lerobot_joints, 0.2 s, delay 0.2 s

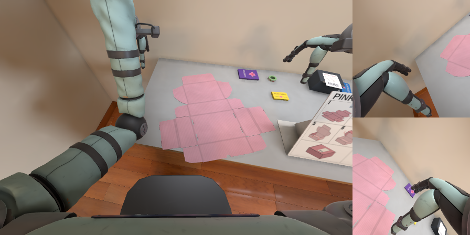R joints 33 86 2 119 110 -103 70, 450 -363 333, 0 0 -100, 100 0 0, 81, tips 13 -10 103, 18 89 104, 3 90 105. L joints 65 -11 12 102 53 -163 74, 549 111 310, 0 0 -100, -100 0 0, 81, tips 13 10 103, 18 -89 104, 3 -90 105. Torso joints 251. Base. Head 0 52. Camera 127 1 582, 52 -1 -85, -1 -100 0
{"right_j1.pos": 32.8, "right_j2.pos": 86.0, "right_j3.pos": 1.7, "right_j4.pos": 119.0, "right_j5.pos": 109.7, "right_j6.pos": -102.7, "right_j7.pos": 70.0, "right_grip.pos": 100, "right_thumb_x.pos": 12.6, "right_thumb_y.pos": -10.3, "right_thumb_z.pos": 103.3, "right_index_x.pos": 17.8, "right_index_y.pos": 89.0, "right_index_z.pos": 104.3, "right_middle_x.pos": 3.4, "right_middle_y.pos": 89.6, "right_middle_z.pos": 105.3, "left_j1.pos": 64.9, "left_j2.pos": -10.6, "left_j3.pos": 11.6, "left_j4.pos": 102.3, "left_j5.pos": 53.2, "left_j6.pos": -162.8, "left_j7.pos": 73.7, "left_grip.pos": 100, "left_thumb_x.pos": 12.8, "left_thumb_y.pos": 10.3, "left_thumb_z.pos": 103.3, "left_index_x.pos": 17.8, "left_index_y.pos": -89.0, "left_index_z.pos": 104.3, "left_middle_x.pos": 3.5, "left_middle_y.pos": -89.5, "left_middle_z.pos": 105.3, "t1.pos": 250.9, "forward.pos": 0.0, "left.pos": 0.0, "turn_left.pos": 0.0, "pan.pos": -0.4, "tilt.pos": 51.7}

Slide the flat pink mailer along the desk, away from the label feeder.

{"right_j1.pos": 32.3, "right_j2.pos": 86.0, "right_j3.pos": 2.2, "right_j4.pos": 119.0, "right_j5.pos": 109.7, "right_j6.pos": -102.6, "right_j7.pos": 69.8, "right_grip.pos": 100, "right_thumb_x.pos": 12.6, "right_thumb_y.pos": -10.3, "right_thumb_z.pos": 103.3, "right_index_x.pos": 17.8, "right_index_y.pos": 89.0, "right_index_z.pos": 104.3, "right_middle_x.pos": 3.4, "right_middle_y.pos": 89.6, "right_middle_z.pos": 105.3, "left_j1.pos": 64.9, "left_j2.pos": -10.8, "left_j3.pos": 11.5, "left_j4.pos": 102.4, "left_j5.pos": 53.1, "left_j6.pos": -163.0, "left_j7.pos": 73.7, "left_grip.pos": 100, "left_thumb_x.pos": 12.8, "left_thumb_y.pos": 10.3, "left_thumb_z.pos": 103.3, "left_index_x.pos": 17.8, "left_index_y.pos": -89.0, "left_index_z.pos": 104.3, "left_middle_x.pos": 3.5, "left_middle_y.pos": -89.5, "left_middle_z.pos": 105.3, "t1.pos": 250.9, "forward.pos": 3.6, "left.pos": 19.4, "turn_left.pos": -0.3, "pan.pos": -0.4, "tilt.pos": 51.7}
